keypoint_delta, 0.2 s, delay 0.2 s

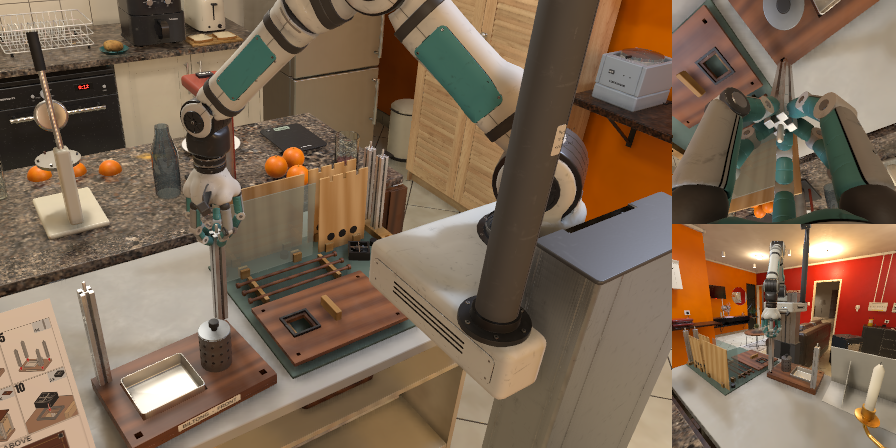R -207 666 1012, 1 100 0, -62 0 79, 18, tips 0 -21 146, 16 -5 145, 8 13 144, -8 12 145, -16 -5 145. Base. Camera 935, 2 53 85, 100 -5 0

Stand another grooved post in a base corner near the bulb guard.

R503508496490499512509499487t500524485i471501481m503485494r498483493l530499480 B500500500
